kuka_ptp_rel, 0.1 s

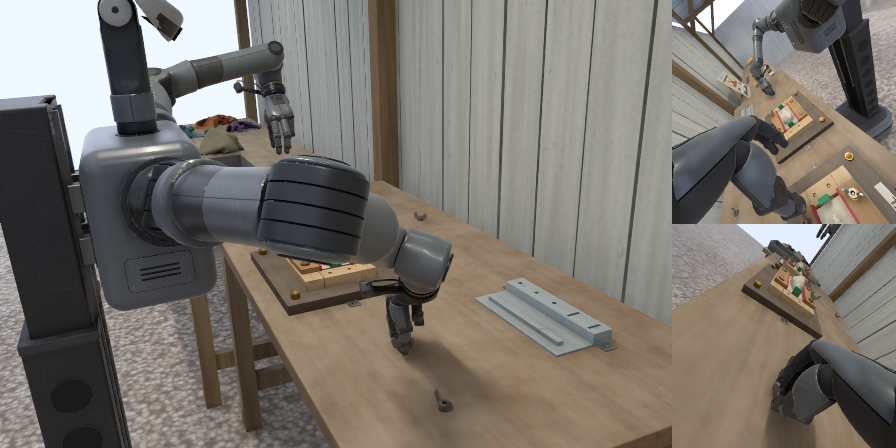R joints 70 94 -91 137 101 -30 -31, 418 -179 18, 0 0 -100, 26 97 0, 9, tips 17 32 124, 24 58 124, 6 56 125, -13 41 64. L joints 62 108 -59 77 144 -103 -95, 416 538 242, 1 0 -100, 0 100 0, 71, tips 16 -3 123, 27 -90 125, 6 -90 125, -13 -40 66. Torso joints 616. Base. Camera 23 -981 542, 32 89 -32, 93 -36 -6

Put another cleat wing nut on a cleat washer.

R: PTP_REL {A1 0.85, A2 -0.74, A3 0.94, A4 0.41, A5 1.03, A6 -1.43, A7 -0.38}
R: GRIP(0.0)
R: SET_index({index_x -0.9, index_y -1.7, index_z 0.3})
R: SET_ring({ring_x 0.0, ring_y 0.0, ring_z -1.2})
L: GRIP(71.1)
